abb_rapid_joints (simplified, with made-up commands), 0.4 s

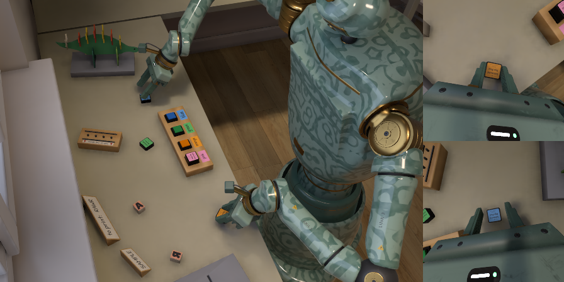R joints 103 77 -120 115 51 -50 -98, 523 -402 45, 58 -4 -81, -7 -100 0, 48. L joints 48 50 -66 129 56 -75 -132, 438 114 26, 41 -40 -82, -72 -69 -2, 33. Torso joints 232. Base. Camera 777 718 1147, -27 -58 -76, -93 35 6
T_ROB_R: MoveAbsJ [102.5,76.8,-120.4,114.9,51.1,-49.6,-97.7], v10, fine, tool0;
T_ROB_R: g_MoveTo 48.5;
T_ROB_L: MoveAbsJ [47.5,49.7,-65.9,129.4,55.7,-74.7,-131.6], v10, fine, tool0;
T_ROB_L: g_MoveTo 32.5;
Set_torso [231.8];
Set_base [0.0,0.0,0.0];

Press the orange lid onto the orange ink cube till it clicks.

T_ROB_R: MoveAbsJ [102.5,76.7,-120.4,114.7,51.1,-49.5,-97.7], v10, fine, tool0;
T_ROB_L: MoveAbsJ [54.6,38.1,-66.3,134.9,62.1,-101.8,-102.8], v200, fine, tool0;
T_ROB_L: g_MoveTo 0.0;
Set_base [-0.1,0.1,0.0];
